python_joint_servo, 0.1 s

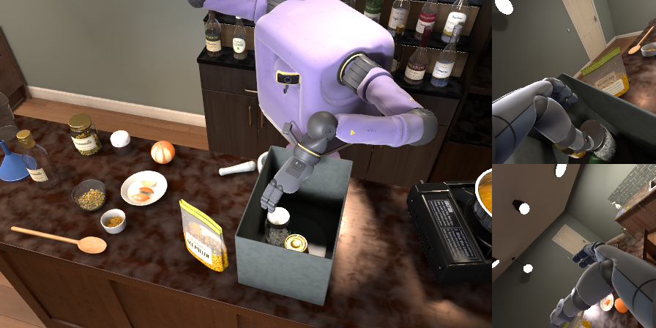R joints 101 38 -30 130 57 -84 147, 368 -114 510, 37 93 10, 93 -36 -5, 83, tips 17 -11 104, 26 92 107, 7 92 107. L joints 131 77 -110 93 77 -69 46, 518 517 193, 14 -11 -98, -89 -44 -8, 63, tips 17 -1 106, 26 -80 107, 7 -80 107. Torso joints 421. Camera 891 1082 988, -32 -63 -71, -88 48 -3
right.servo_j([1.763, 0.664, -0.529, 2.266, 1.000, -1.472, 2.574])
right.gripper.move(0.083)
right.move_thumb(0.017, -0.011, 0.104)
right.move_index(0.026, 0.092, 0.107)
right.move_middle(0.007, 0.092, 0.107)
left.servo_j([2.284, 1.350, -1.923, 1.626, 1.346, -1.212, 0.800])
left.gripper.move(0.063)
left.move_thumb(0.017, -0.001, 0.106)
left.move_index(0.026, -0.080, 0.107)
left.move_middle(0.007, -0.080, 0.107)
torso.move(0.421)

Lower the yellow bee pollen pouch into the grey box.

right.servo_j([1.761, 0.664, -0.529, 2.265, 1.000, -1.471, 2.572])
left.servo_j([2.309, 1.276, -1.871, 1.579, 1.310, -1.248, 0.785])
left.gripper.move(0.046)
left.move_thumb(0.017, -0.010, 0.106)
left.move_index(0.026, -0.070, 0.107)
left.move_middle(0.007, -0.070, 0.107)
